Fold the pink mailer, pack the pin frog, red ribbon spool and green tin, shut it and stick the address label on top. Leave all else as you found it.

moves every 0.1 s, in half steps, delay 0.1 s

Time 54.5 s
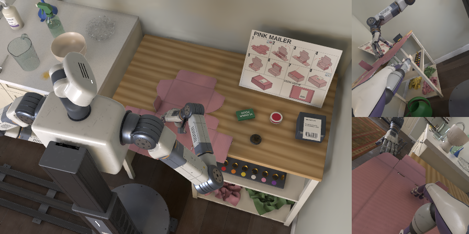C558 R471892477498600500410498543096t515488623i521606624m504606625r487607622l472604602e508847390 L386920454534594500406534499028t556396574i527359600m504346601r482355598l461380588e283833456

hold
hold
hold
R500506500 L539508483500498500500
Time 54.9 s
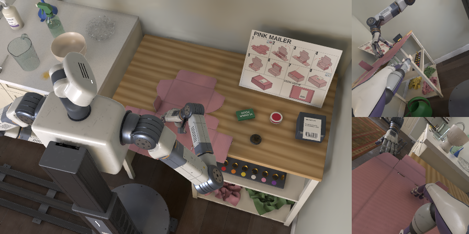C558 R471892477498600501410498543096t515488623i521606624m504606625r487607622l472604602e508847390 L386920454534594500406534499028t556396574i527359600m504346601r482355598l461380588e283833456

R500510500 L581518468502494498500
R502510500 L600520459502492498500
R502510500 L598520460500492498500
R500510500 L596520462500492498500
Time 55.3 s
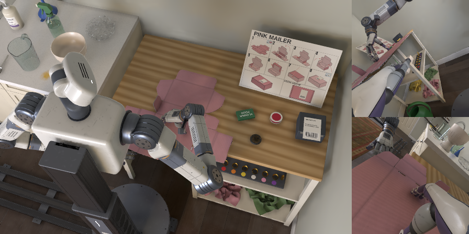C558 R471894477498600500410498543096t515488623i521606624m504606625r487607622l472604602e508847390 L403924447535594502407535495028t556396574i527359600m504346601r482355598l461380588e291844446

R498510500 L596520462502492498500
R500510500 L592516463502494498500
R500514498 L591508465500496498500
R500518498t500501500m499501501 L582498473500496498500
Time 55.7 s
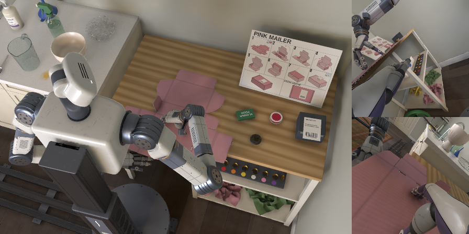C558 R471895477498600501410497543096t515487623i521606624m505606625r487607622l472604602e508847390 L423928439536593504407537491028t556396574i527359600m504346601r482355598l461380588e307856432

R500520500t501501500 L573488480
R502522500 L555476482500500502500
Rm499502501 L537462483
R502524498t501503501 L518448490499500504500
